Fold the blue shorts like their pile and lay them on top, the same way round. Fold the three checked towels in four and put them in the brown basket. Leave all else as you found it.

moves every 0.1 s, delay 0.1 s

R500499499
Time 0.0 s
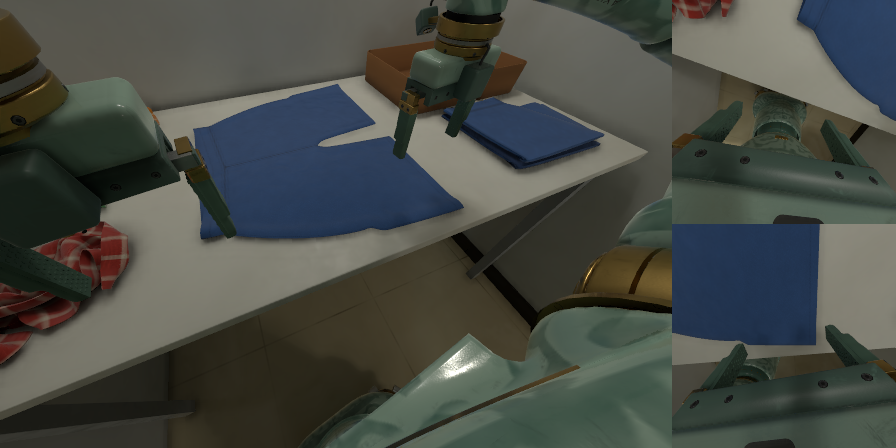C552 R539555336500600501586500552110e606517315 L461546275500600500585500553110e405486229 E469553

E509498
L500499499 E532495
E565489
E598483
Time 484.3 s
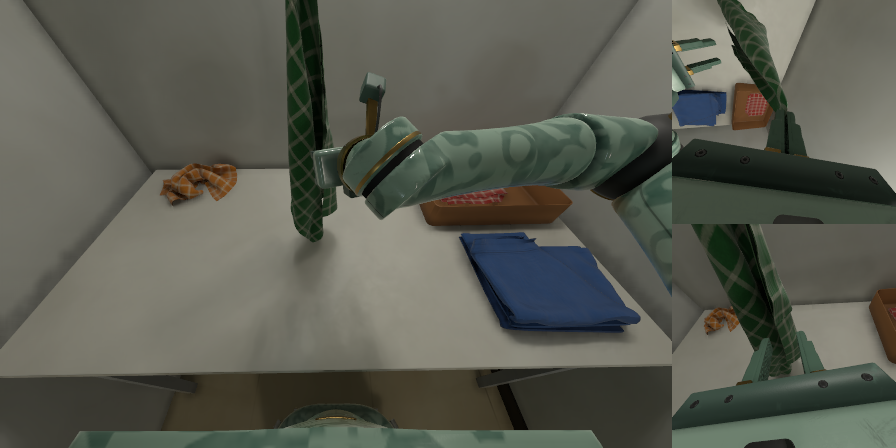C548 R500557341475547585596500528035e585535305 L488491359524584549481454587002e437480280 E500549

hold
hold
hold
hold
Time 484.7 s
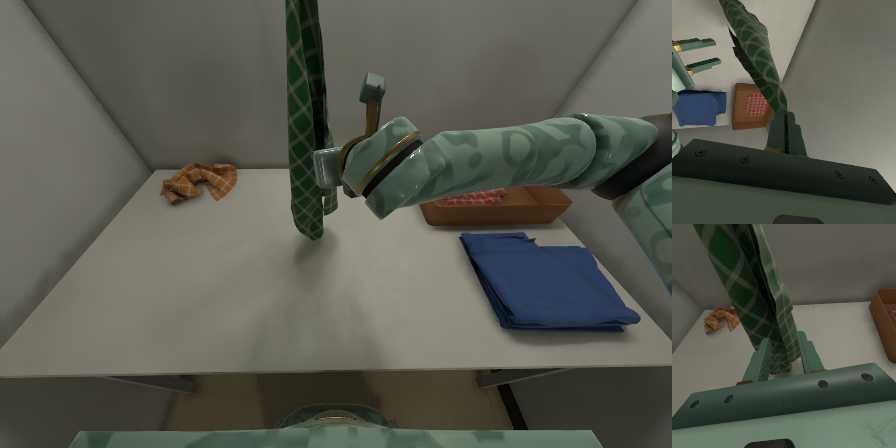C548 R500557341475547585596500528035e585535305 L488491359524584549481454587002e437480280 E500549

hold
hold
hold
hold
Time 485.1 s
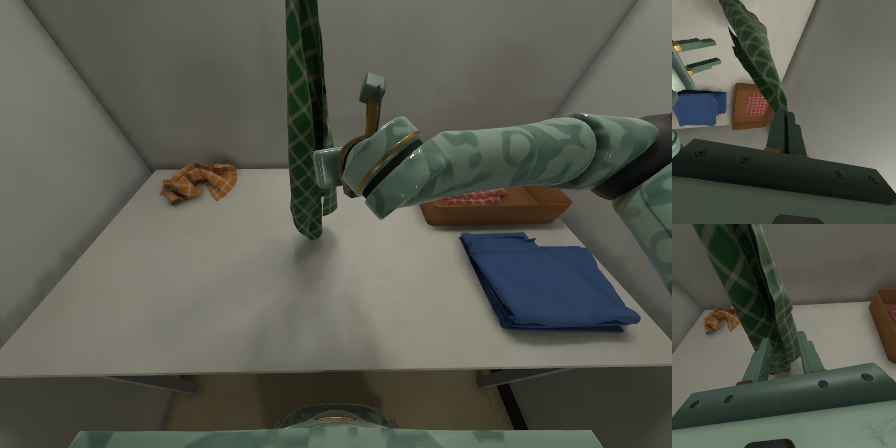C548 R500557341475547585596500528035e585535305 L488491359524584549481454587002e437480280 E500549

hold
hold
hold
hold
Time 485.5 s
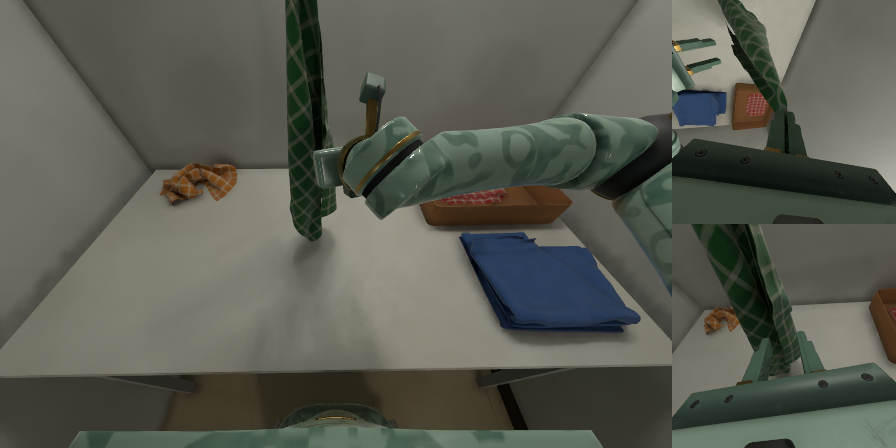C548 R500557341475547585596500528035e585535305 L488491359524584549481454587002e437480280 E500549

R499496504
R499492509
R499490510
R499490510
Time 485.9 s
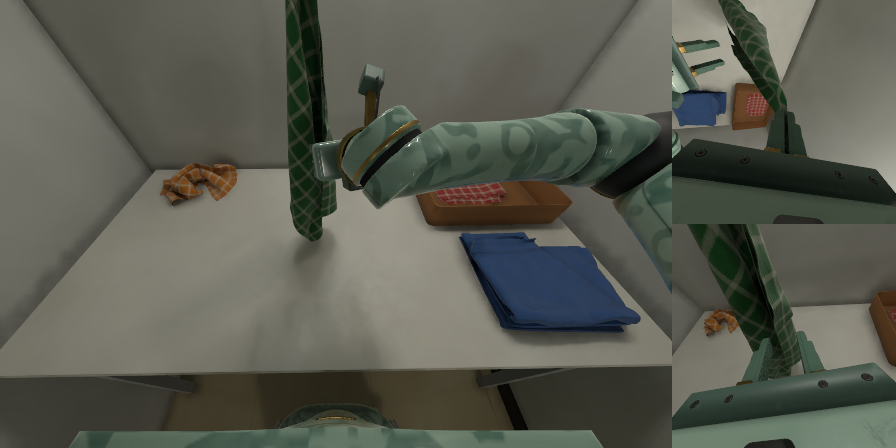C548 R500555344475547585596500528035e585534305 L488491359524584549481454587002e437480280 E500549

R499490509
R499490509
R499493507
R500497506
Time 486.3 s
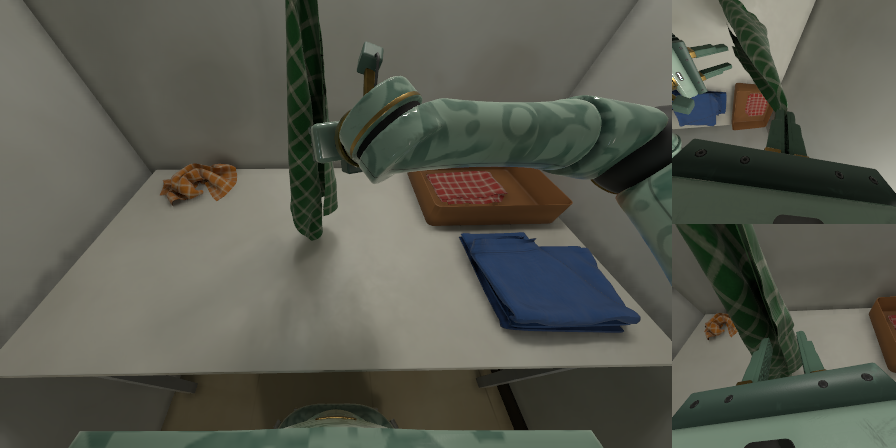C548 R500551348475547585596500528035e585533305 L488491359524584549481454587002e437480280 E500549

R500499504
R501499504
R501499503
R501500503
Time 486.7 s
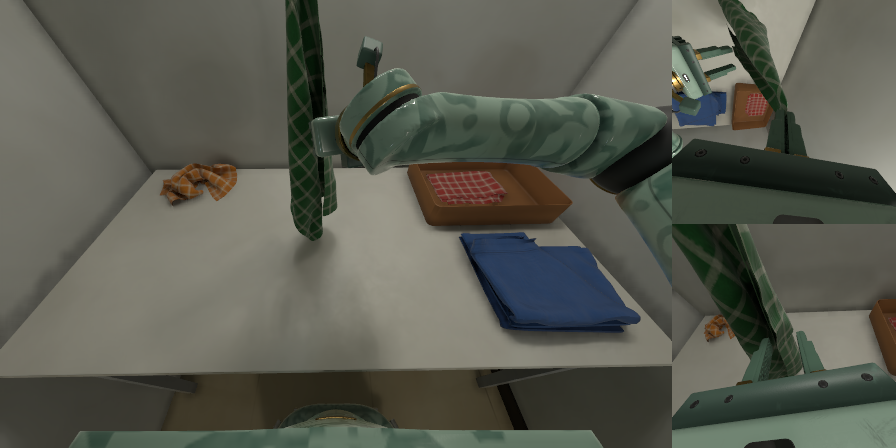C548 R500550350475547585596500528035e585533305 L488491359524584549481454587002e437480280 E500549

R502500502
R502500502
R503500502
R503500502
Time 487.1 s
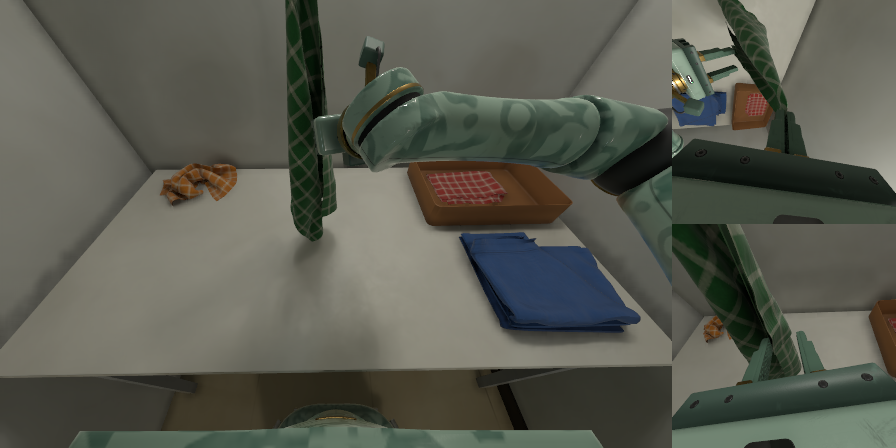C548 R500551351475547585596500528035e586533305 L488491359524584549481454587002e437480280 E500549

R503500502
R503500502
R503500503
R502501503
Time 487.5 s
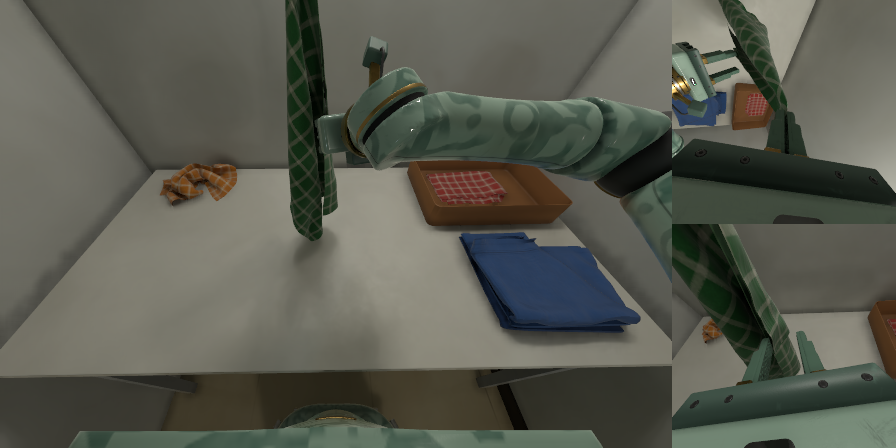C548 R502551352475547585596500528035e587534305 L488491359524584549481454587002e437480280 E500549

R502501502
R502501502
R502500503
R502500503
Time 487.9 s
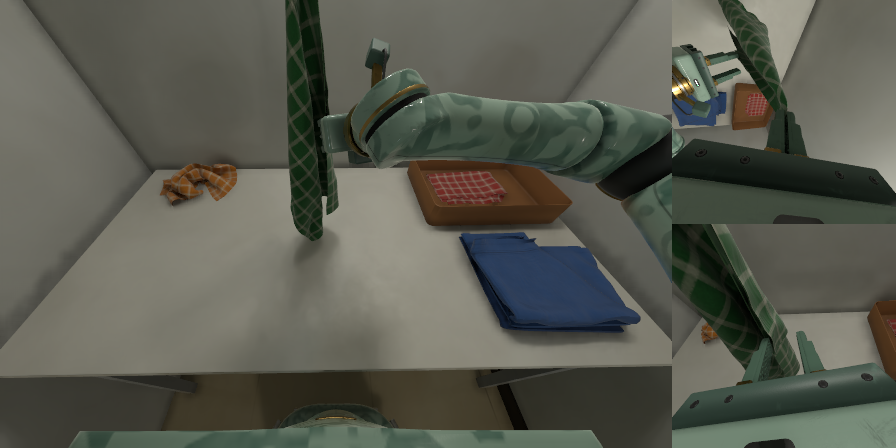C548 R503552354475547585596500528035e588534304 L488491359524584549481454587002e437480280 E500549

R502501503
R501501503
hold
hold
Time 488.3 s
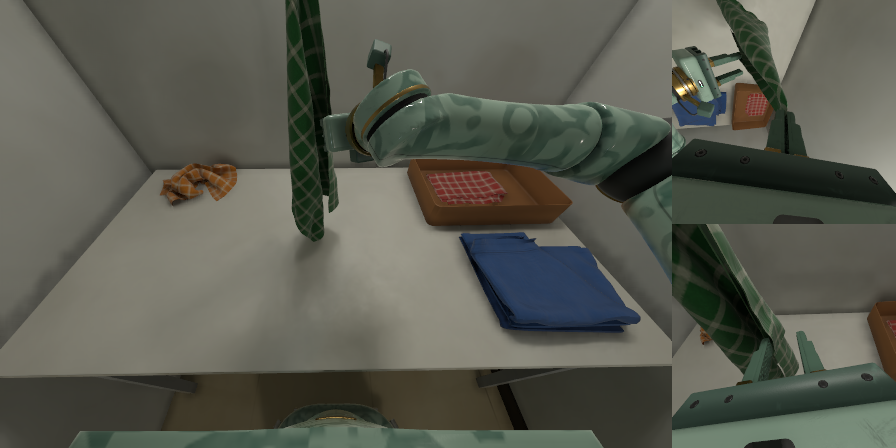C548 R503552356475547585596500528035e588535304 L488491359524584549481454587002e437480280 E500549

hold
hold
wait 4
R501501497
R502502496
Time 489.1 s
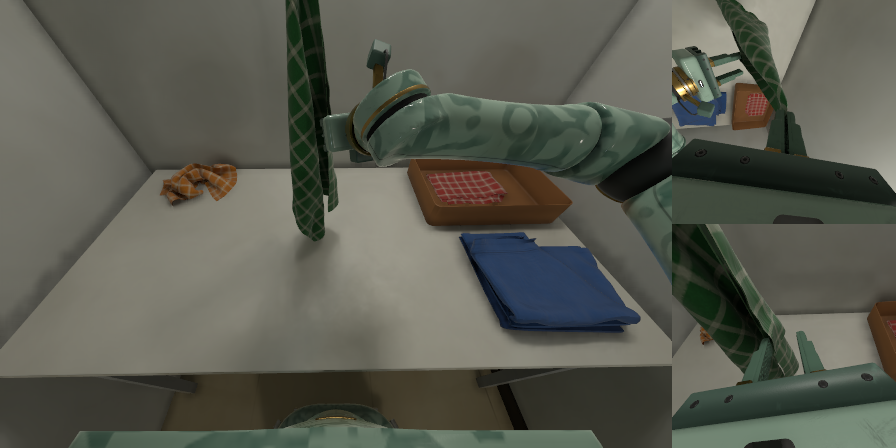C548 R503552355475547585596500528035e588535304 L488491359524584549481454587002e437480280 E500549

R502503496
R502503496
R502503497
R502503498
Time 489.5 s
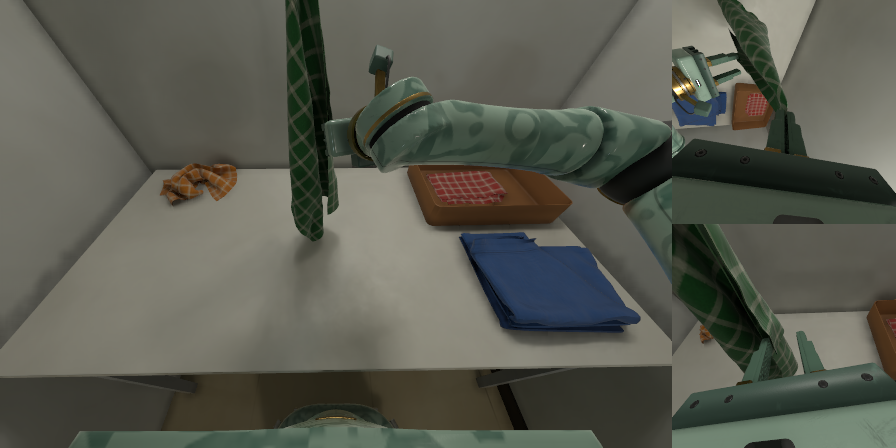C548 R504553354475547585596500528035e589536304 L488491359524584549481454587002e437480280 E500549

R502503498
R503503498
R504502499
R504502499
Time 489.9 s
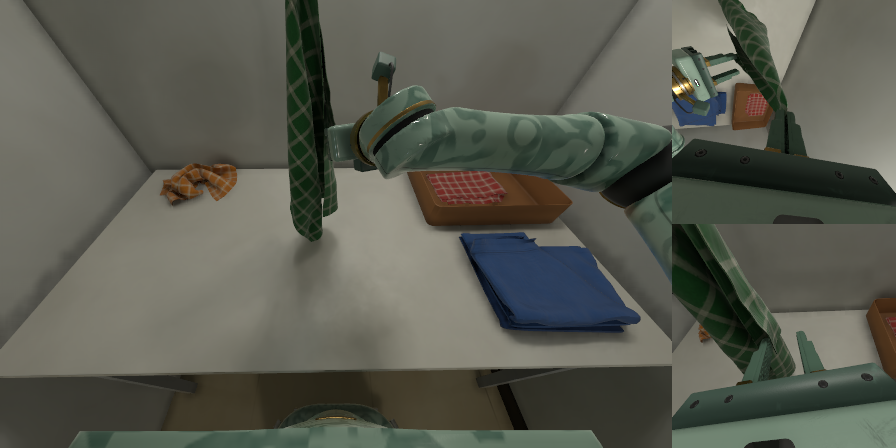C548 R505555353475547585596500528035e590537303 L488491359524584549481454587002e437480280 E500549

R504503500
R504503500
hold
R501500499
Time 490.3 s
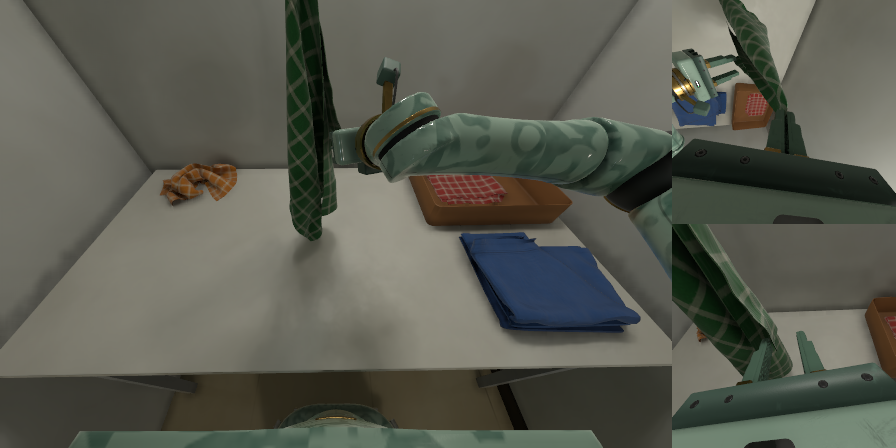C548 R507556354475547585596500528035e592538303 L488491359524584549481454587002e437480280 E500549

hold
hold
hold
hold
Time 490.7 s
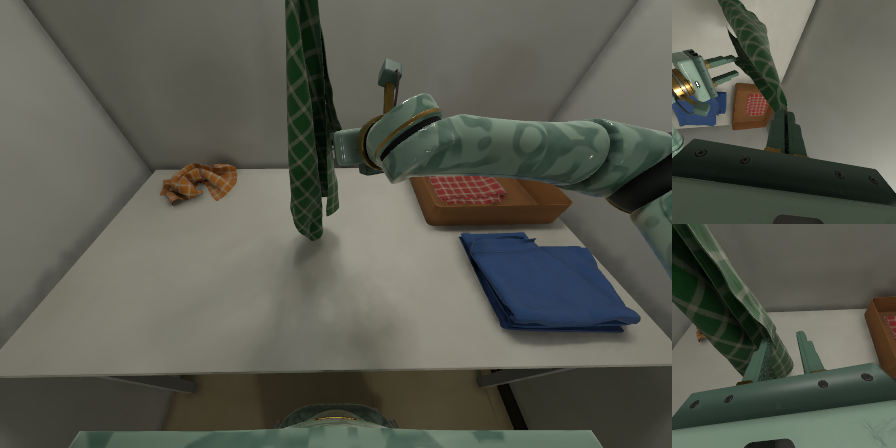C548 R507556353475547585596500528035e592538303 L488491359524584549481454587002e437480280 E500549

hold
hold
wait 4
R499500501502499501500
R499500503505499502500
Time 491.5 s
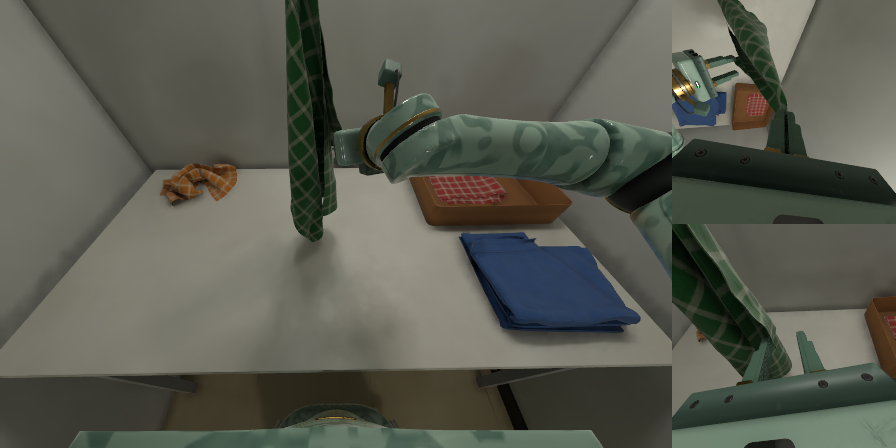C548 R507556353475547585596500528035e592538303 L488491359524584549481454587002e437480280 E500549

R499500504506499502500
R499500505507498502500
R499500504507498502500e504506498
R499500504507498502500
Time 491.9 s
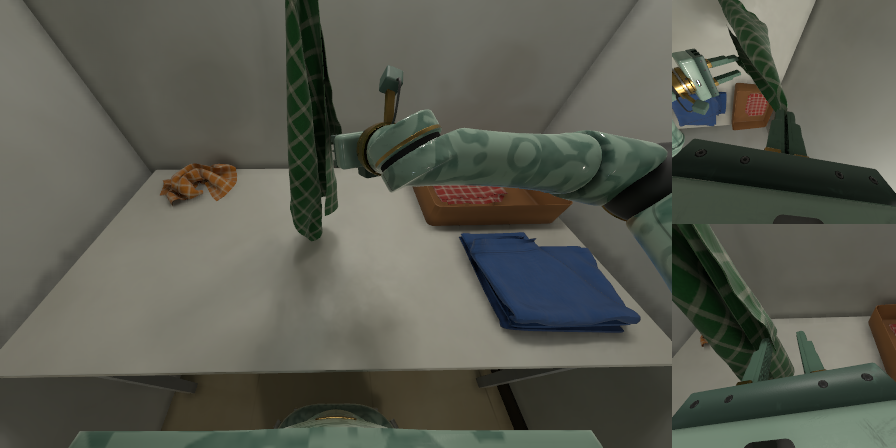C548 R506557355472540588595500530035e593541302 L488491359524584549481454587002e437480280 E500549

R499500504506499503500
R499500504506499503500
R499500504506498502500
R499500503506498502500
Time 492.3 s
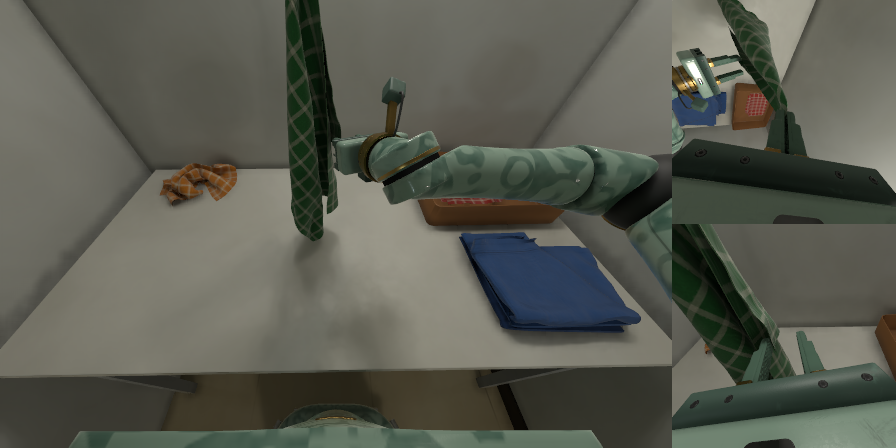C548 R506557357469530590595501532035e595544301 L488491359524584549481454587002e437480280 E500549

R499500501504499501500
hold
hold
hold
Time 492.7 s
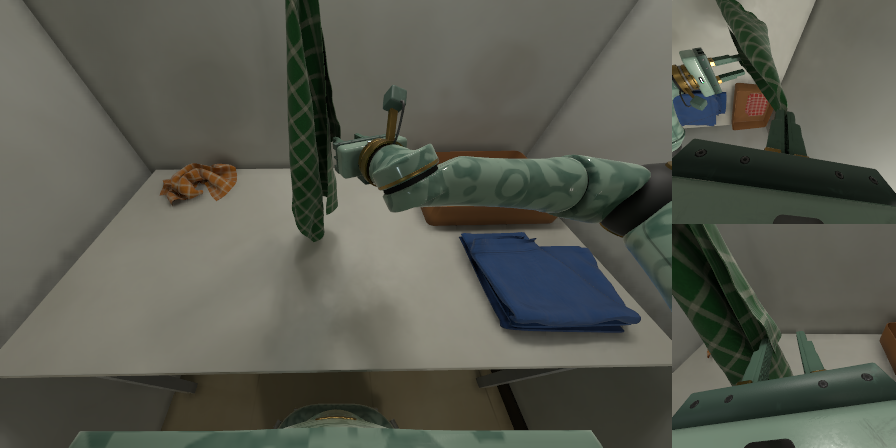C548 R506557358467525591594500534035e595546301 L488491359524584549481454587002e437480280 E500549

hold
hold
hold
hold
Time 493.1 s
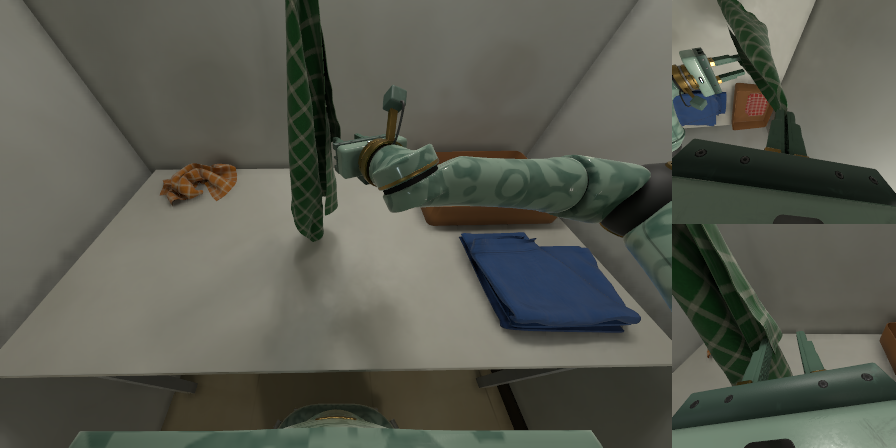C548 R506557358467525591594500534035e595546301 L488491359524584549481454587002e437480280 E500549

hold
hold
hold
R497500502
R494501504500500500495
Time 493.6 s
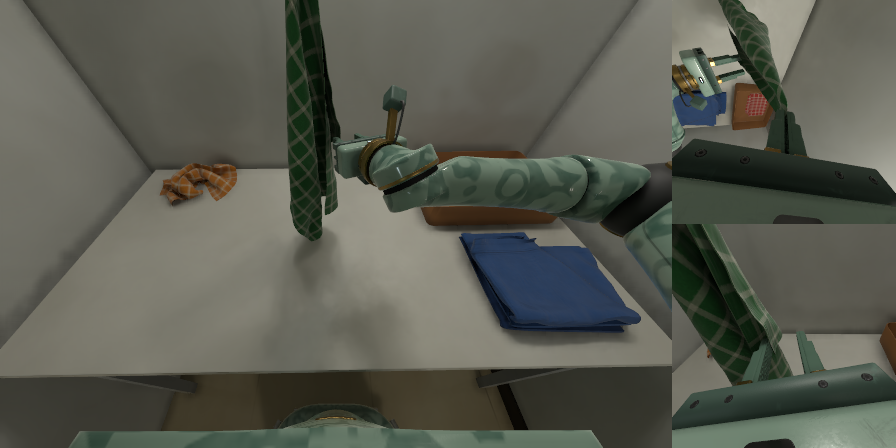C548 R506557358467525591594500534035e595546301 L488491359524584549481454587002e437480280 E500549

R492501504
R493501503500500500484
R494501502
R494500500501500500491
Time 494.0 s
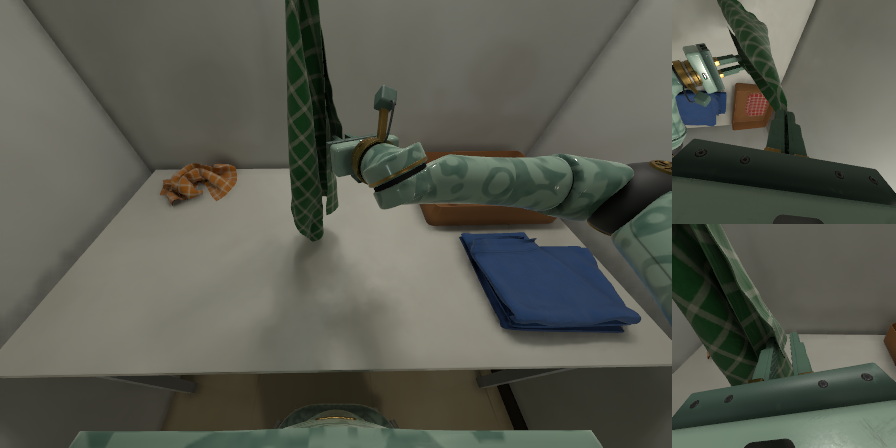C548 R503558360467525591594501534018e593547302 L488491359524584549481454587002e437480280 E500549

R494500499
R494500498500500500493
R496499498
R497499498
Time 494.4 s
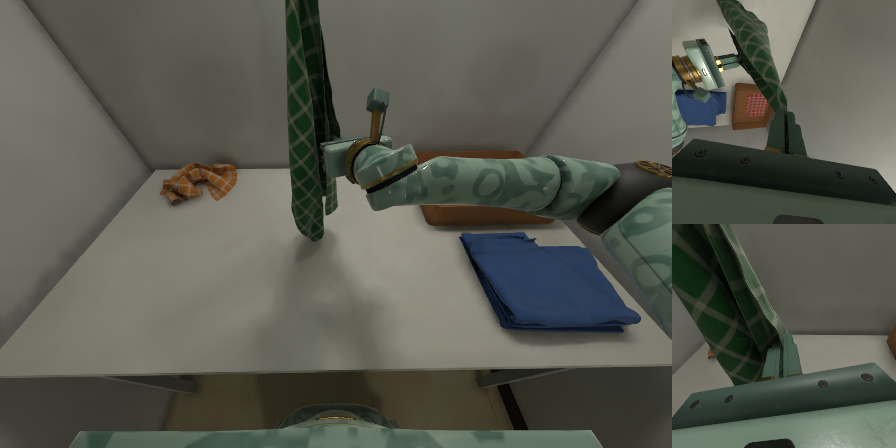C548 R500558360467524591594500534002e590548303 L488491359524584549481454587002e437480280 E500549

hold
hold
hold
hold
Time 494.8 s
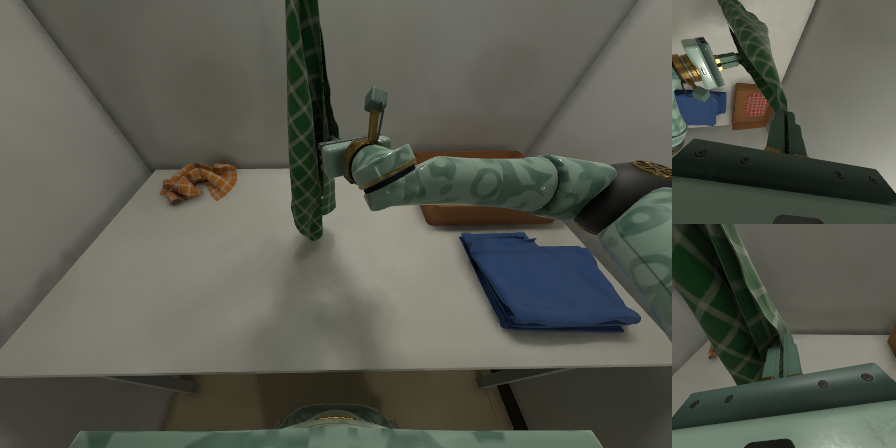C548 R500558360467524591594500534002e589548303 L488491359524584549481454587002e437480280 E500549

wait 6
R501498497499500499500e502495500 L499499499501504502500
R502498495498500498500e503493500 L498500499502508504500
R502497495498499498500e502492500 L498500499502509505500e496506505
R502497495498499498500 L498500499502509505500
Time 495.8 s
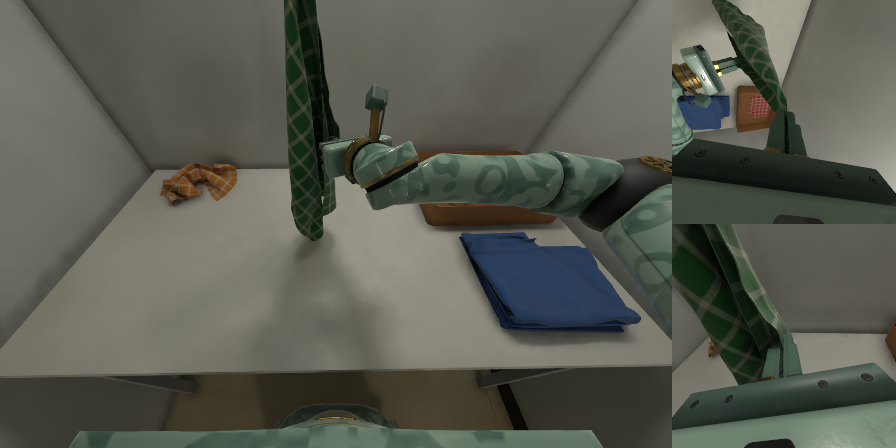C548 R500557359467526591594499534002e590546303 L487491359525584549489452587002e437480281 E500549

R502497495498500497500 L498499499503509504500
R503497494498500497500 L498500499503509505500
R502497494498499497500 L497499498503509505500
R503497494498499498500 L498500498502510505500
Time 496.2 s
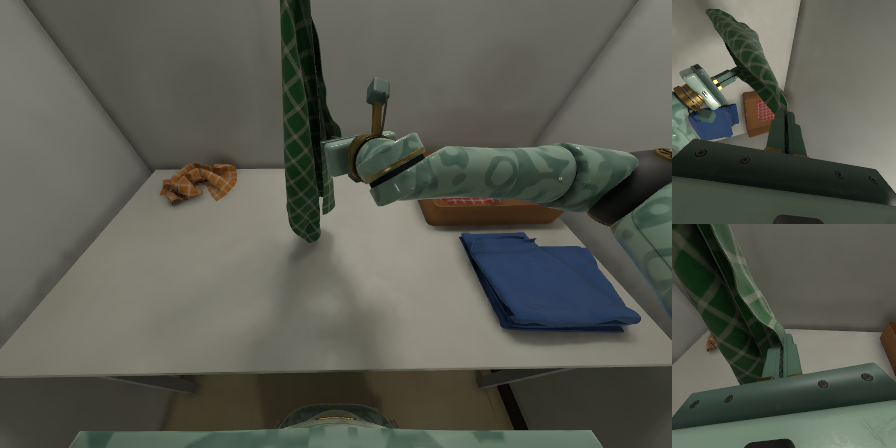C548 R501556356468530590594497535002e591544303 L486491359525584549504449586002e435482282 E500549

R503497494498500498500 L498500499502510505500
R503497493498500497500 L497500499503510506500
R503496493498499497500 L497500498503511506500
R503496493497499497500 L498501498503511506500
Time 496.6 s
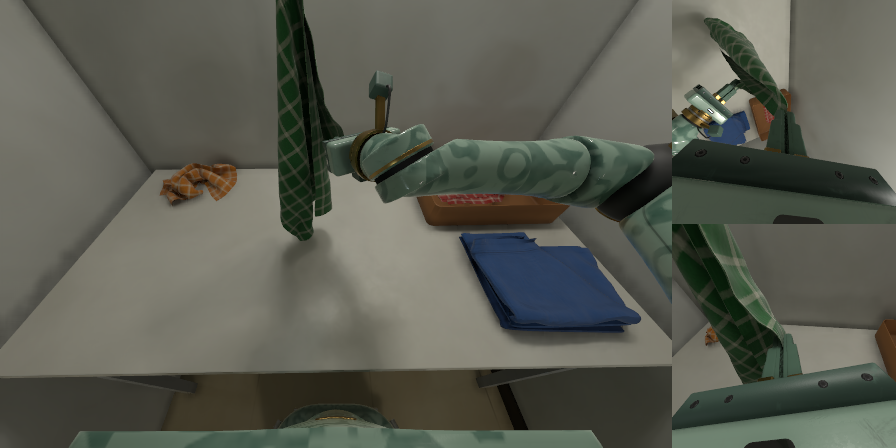C548 R502555354468534588593494536002e592542303 L485491358525584548522447582002e434483283 E500549

R503497493497500497500 L498501499503511506500e496507506
R504498493497500497500 L497500499503511506500
R504497493497499497500 L496500499503512506500
R504497492498499496500 L497501498503512506500
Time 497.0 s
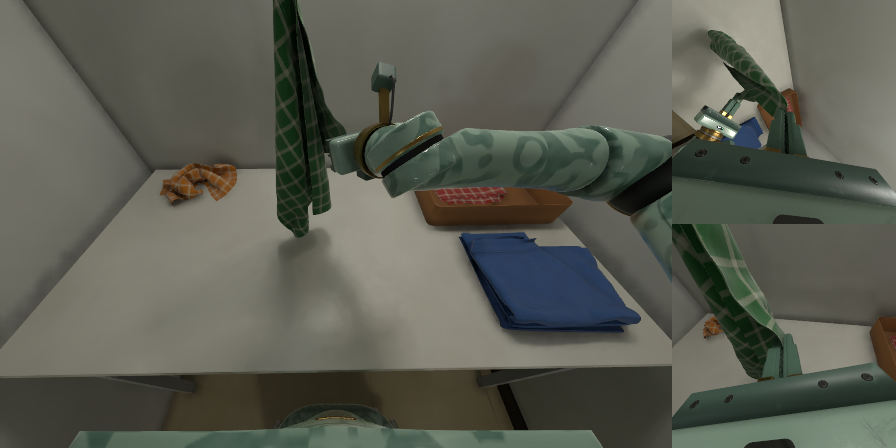C548 R504554351469539587593492537002e593539302 L484492358526584547540446575002e432485285 E500549

R505497491498499496500 L498501498503512506500
R505497491497499497500 L497501498504513507500
R505496492497500497500 L497502499504513507500
R505496491497500496500 L497501498504513507500
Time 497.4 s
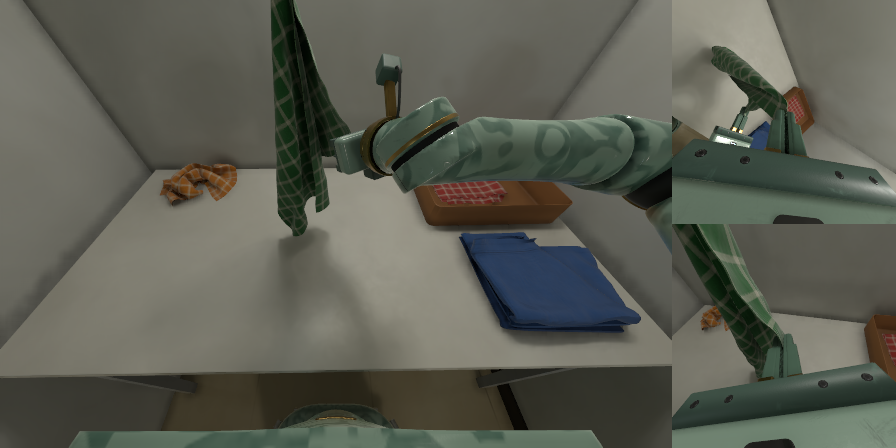C548 R506553348470544585592489538002e594536302 L483493357526585546558448563002e430486286 E500549

R505496490497499496500 L497501498504514507500
R505496490497499496500 L497501498504515507500
R506495490496499496500 L496502498504514507500
R506495489496499496500 L496502499504514508500
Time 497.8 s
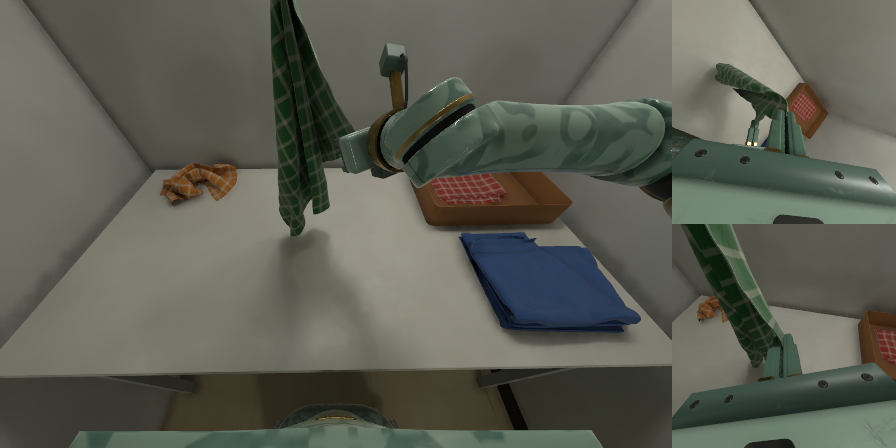C548 R508551344472549582591486540002e595532301 L482493357527585546575452546002e428488287 E500549

R506495488497499496500 L496502498504515508500
R507495488497499496500 L497502498504516508500
R507494489496500496500 L497503498504516508500
R506493489496500495500 L496503499504516508500
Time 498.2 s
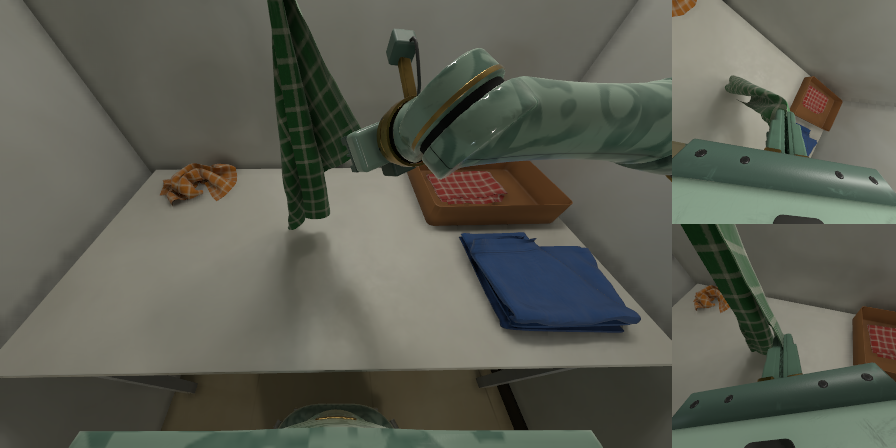C548 R511549339473555579589483542002e597527300 L480495357527585544588459525002e427489288 E500549

R506492488496499495500 L496502498505516508500
R506492488496499496500 L496502498505516508500
R507492488497499496500 L496503498505517508500
R507491488497499495500 L496503498505517508500
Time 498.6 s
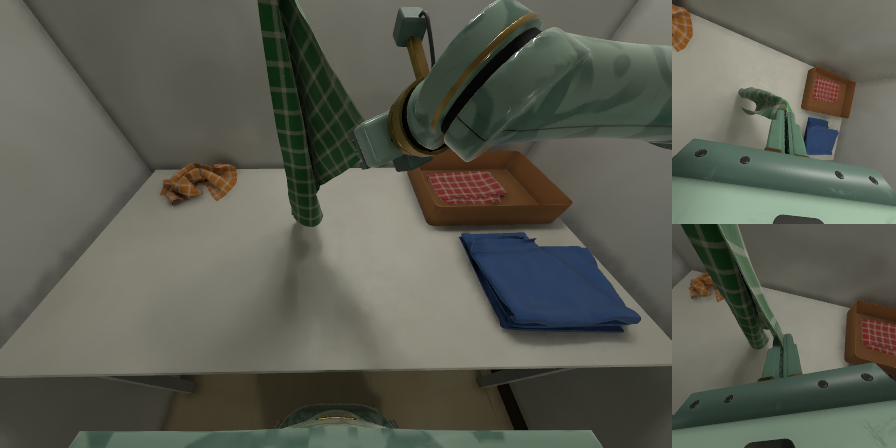C548 R514546334476561576588480544002e598521298 L479496356527586544595470500002e425491289 E500549

R506490488496499495500 L496503498505517508500
R505490488496499496500 L496503498505517508500
R505490488496499496500 L496503499505517508500
R504490489496499495500 L497503499504515507500
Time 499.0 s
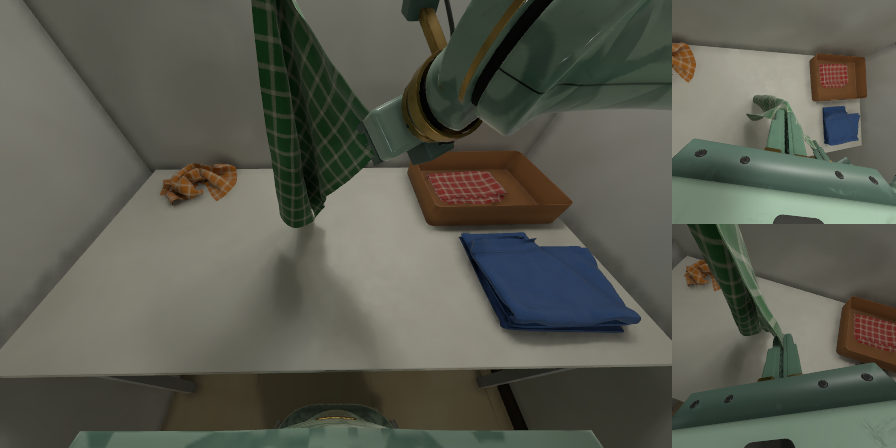C548 R516542329479566572585476546002e599515295 L477498356528586543595482474002e422494290 E500549

R503493493 L498502499503509505500
L499500499501503502500
hold
hold
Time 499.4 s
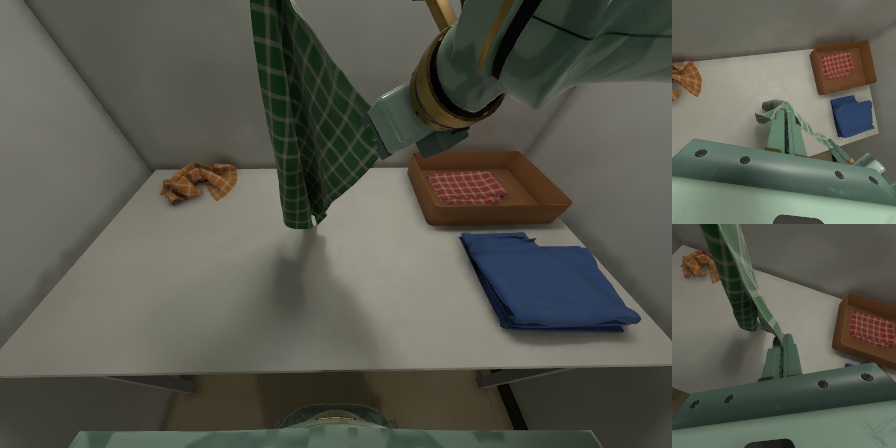C548 R518540327481569570584475548002e599511294 L476498356528586542592489462002e422496291 E500549

hold
R501495495499500498500 L498501498502507503500
R503490491497499496500 L497503498504515506500
R503488489496499496500 L496503498505517508500
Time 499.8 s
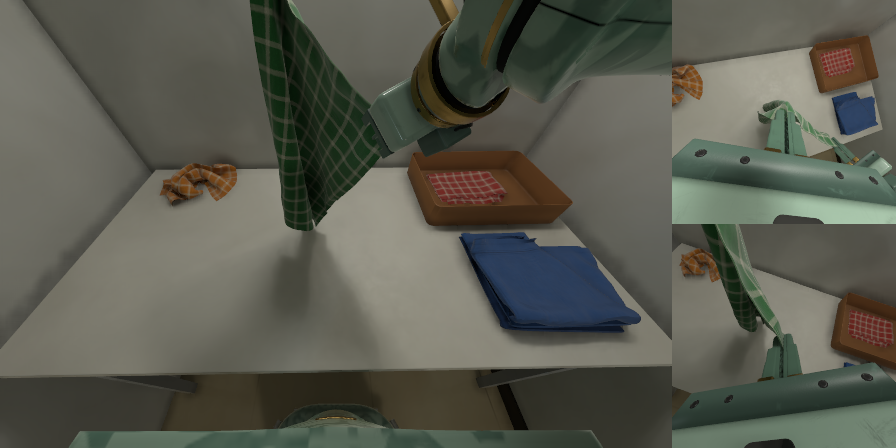C548 R518539326482570569584474548002e599510293 L476499355528586542589493456002e421496291 E500549

R503488490496499496500 L496503498506517508500
R503488490496499495500 L496504498505517508500
R502488491497499495500 L496504499505517507500
R501489491497499496500 L496504499505517507500
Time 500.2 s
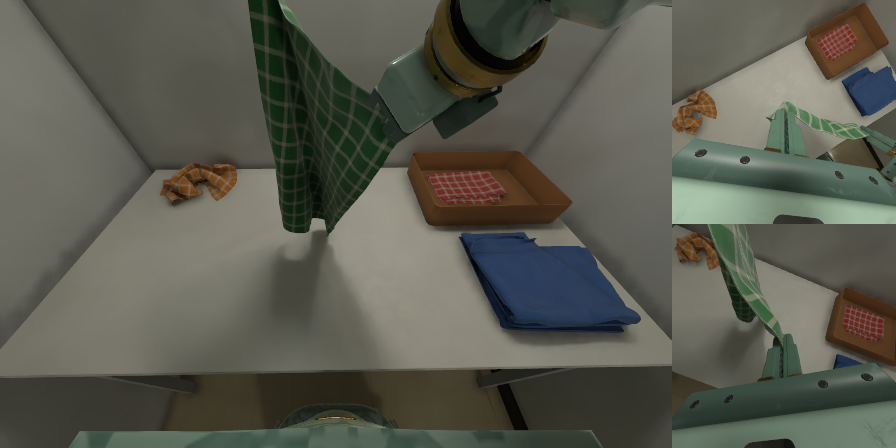C548 R519534322486575565581471551002e598504291 L474501355528587541575506435002e419499293 E500549

R502489492496499496500 L496504498505516507500
R502488493496499496500 L496504498505516507500
R500489493497500496500 L497503498505516507500
R499489492497500496500 L497504498504515507500
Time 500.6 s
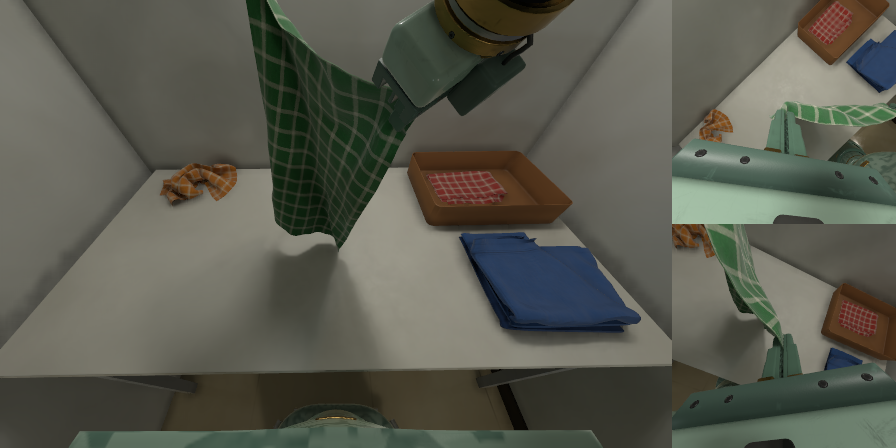C548 R520529319489579560579470553002e597499288 L472503354529587540556519419002e418502294 E500549

R499489493497499496500 L496504498504515507500
R500490494497499496500 L497503499505515507500
R500491495497499496500 L497504499505515507500
R499491495497499496500 L497504498504514506500
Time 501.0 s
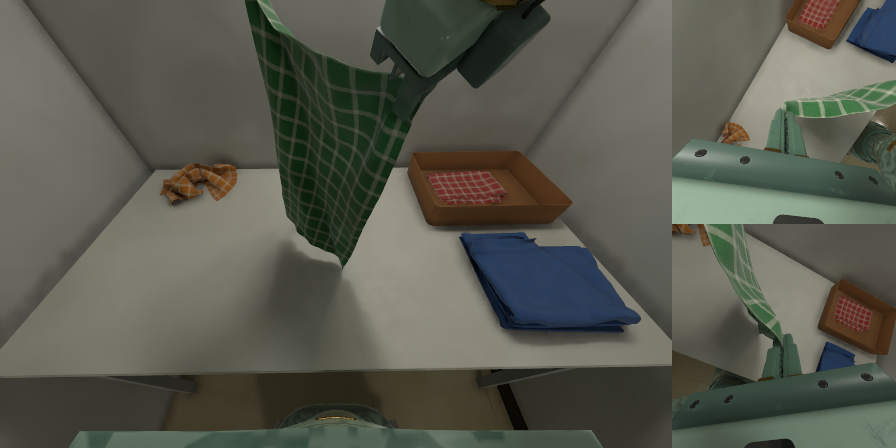C548 R520525316494582557577468556002e594493286 L471505354529587540534529411002e417505295 E500549

R499491495497499496500 L497503498504514505500
R498492496497499496500 L497503499504514505500
R498492496497499497500 L497503499504513506500
R498492496498499497500 L497504499504512506500
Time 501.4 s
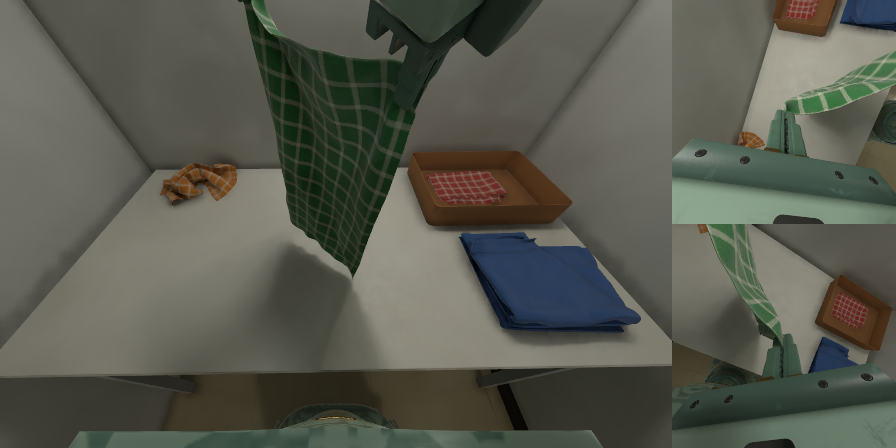C548 R519521314498585552574466558002e591490284 L470506354530587538512536408002e416507296 E500549

R498493496498500497500 L497504498504512505500
R498494496497500497500 L497503498504512505500
R498494497497499497500 L497503499504512505500
R498494497498499497500 L498503499504512505500
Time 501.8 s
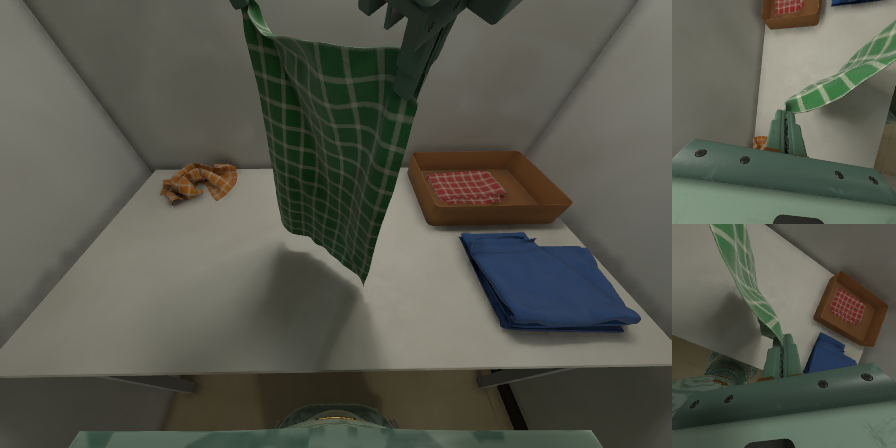C548 R518519313501587549572465560002e588486283 L469508353530588538492542410002e415510297 E500549

R498494497498499497500 L498504499503512505500
R498494497498499497500 L497503498503511504500
R498495497497499497500 L497503498503510504500
R498495497497500497500 L497503499503510504500
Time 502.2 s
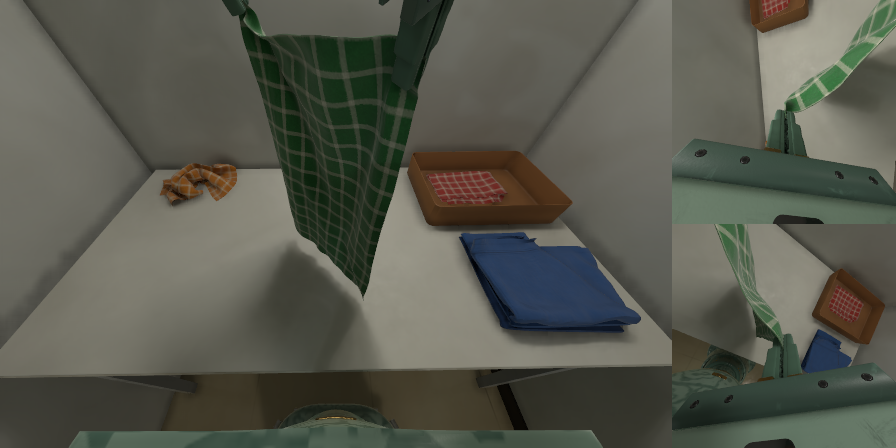C548 R517516312504589546570464562002e586484281 L467510353530588537475545414002e414512297 E500549

R498495497498500497500 L498503499503510504500
R498495497498499497500 L498503498503510504500
R498496497498499497500 L498504498503510504500
R498496497498499497500 L497504499503510504500
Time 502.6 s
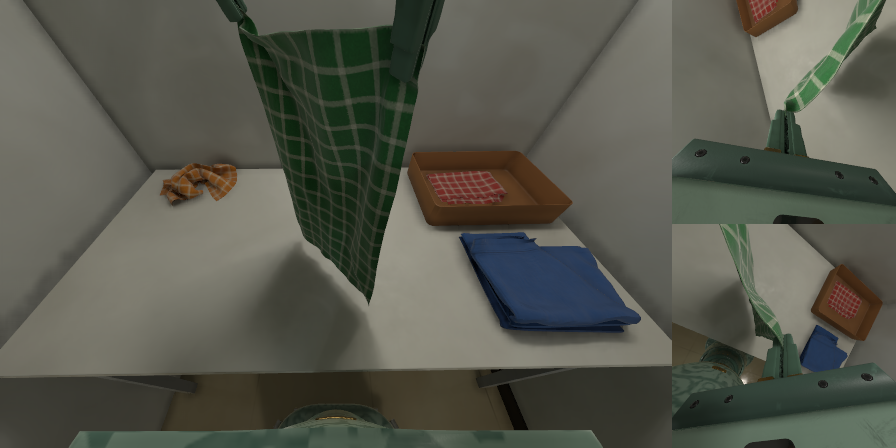C548 R516514311508590543568464564002e582481280 L466511353530588536459546421002e414514298 E500549

R498496497498499497500 L497503499503510504500
R498496497498500497500 L497503499503510504500
R498496497498500498500 L498503499503509503500
R498497498 L499502499502505502500
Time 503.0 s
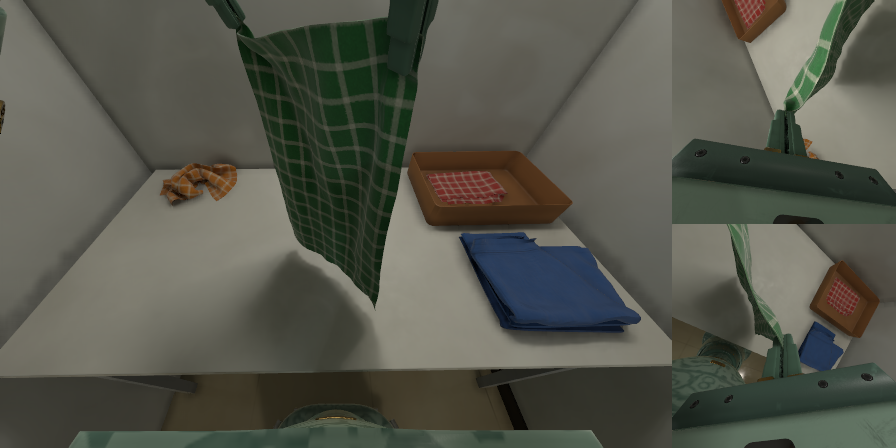C548 R515513310511591540566463566002e579479279 L465513352531588536445547431002e413517298 E500549

hold
R501499500500500499500
L500499499
R500500499
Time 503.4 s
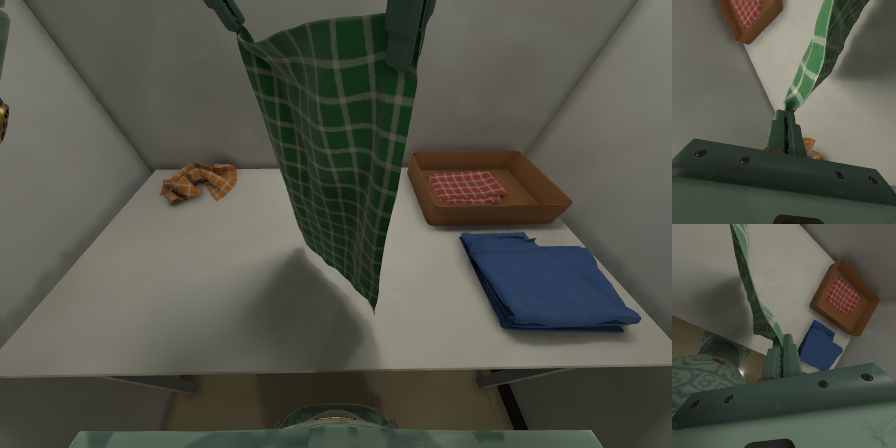C548 R515512310512591539565463566002e578479278 L465513352531588536443547433002e413518298 E500549

hold
hold
hold
hold
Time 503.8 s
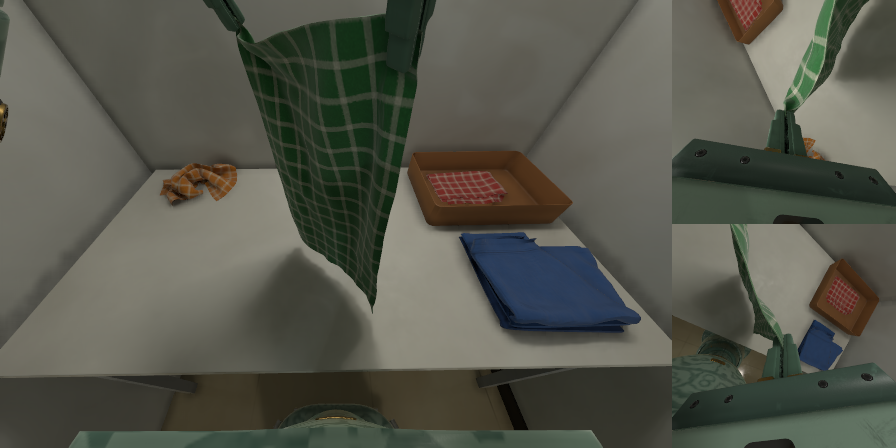C548 R515513309512591539565463566002e578479278 L465513352531588536443547432002e413517298 E500549

hold
hold
hold
hold
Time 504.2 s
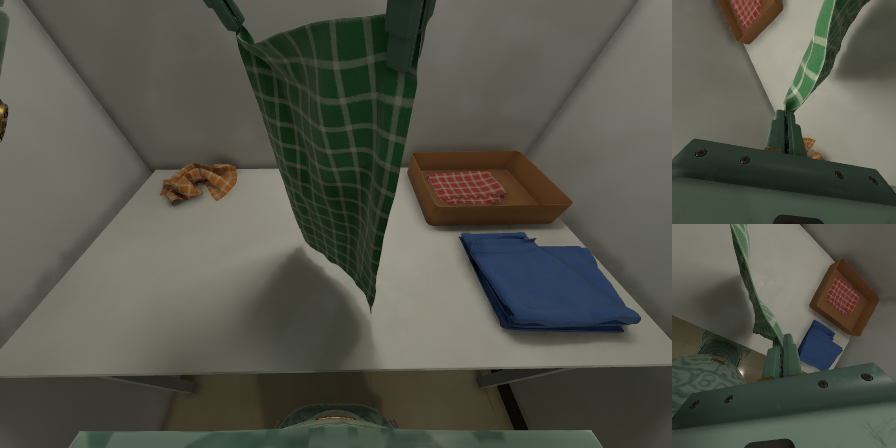C548 R515513309512591539565463566002e578479278 L465513352531588536443547432002e413517298 E500549

hold
hold
hold
hold
